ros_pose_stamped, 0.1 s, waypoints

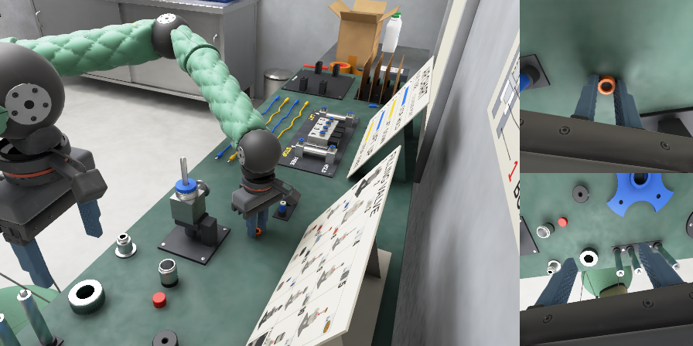R 631 -348 1032, 0 0 -100, -28 -96 0, 79. L 857 -31 794, 0 0 -100, -71 -71 0, 21. Camera 871 -671 1378, -1 83 -56, 100 4 3
right_pose: {position: {x: 0.6311, y: -0.3483, z: 1.0321}, orientation: {x: 0.990, y: -0.139, z: 0.002, w: 0.000}}
right_gripper: {position: 0.0786}
left_pose: {position: {x: 0.8567, y: -0.0314, z: 0.7938}, orientation: {x: -0.924, y: 0.382, z: 0.002, w: 0.001}}
left_gripper: {position: 0.0209}

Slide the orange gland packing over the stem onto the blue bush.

right_pose: {position: {x: 0.6309, y: -0.3482, z: 1.0325}, orientation: {x: 0.990, y: -0.139, z: 0.002, w: 0.000}}
left_pose: {position: {x: 0.8369, y: -0.0352, z: 0.8575}, orientation: {x: -0.925, y: 0.379, z: 0.001, w: 0.000}}
left_gripper: {position: 0.0000}
